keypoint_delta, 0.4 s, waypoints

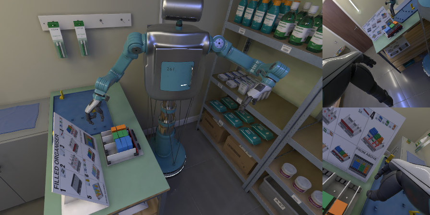R -327 727 736, 25 96 -15, -92 19 -34, 24, tips 15 21 124, 15 76 125, 6 44 75. L 495 555 723, 0 100 0, 84 0 55, 96, tips 15 12 123, 21 -106 124, 4 -106 125. Base. Camera 857, 4 63 77, 100 -6 0

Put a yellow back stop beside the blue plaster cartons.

R424501577471510514488503526t500507500i500489500m500500500 L500500500500500500500500500t500500500i500500500m500500500 B500500500
